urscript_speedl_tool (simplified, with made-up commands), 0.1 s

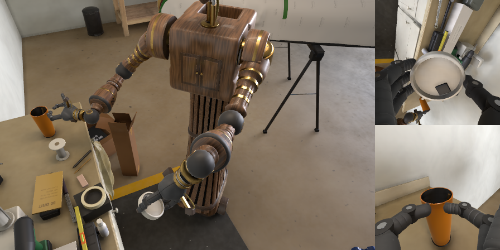R -698 965 1077, -97 4 25, 25 1 97, 17, tips 0 -18 129, 23 103 129, 0 16 130, -23 102 129. L -102 787 441, -60 79 -7, -63 -53 -57, 78, tips 0 49 144, 23 -41 146, 0 -47 146, -23 -42 146. Camera 1165, 0 70 71, 100 -1 0

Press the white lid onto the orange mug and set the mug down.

right: speedl(in_tool([-0.085, 0.017, -0.021, 0.36, 0.09, -0.04]), a=5)
right: rq_move(220)
right: set_thumb([0.000, 0.000, 0.000])
right: set_index([0.000, 0.000, 0.000])
right: set_middle([0.000, 0.000, 0.000])
right: set_ring([0.000, 0.000, 0.000])
left: speedl(in_tool([-0.001, 0.000, 0.000, 0.00, 0.00, 0.00]), a=5)
left: rq_move(127)
left: set_thumb([0.000, 0.000, 0.000])
left: set_index([0.000, 0.000, 0.000])
left: set_middle([0.000, 0.000, 0.000])
left: set_ring([0.000, 0.000, 0.000])
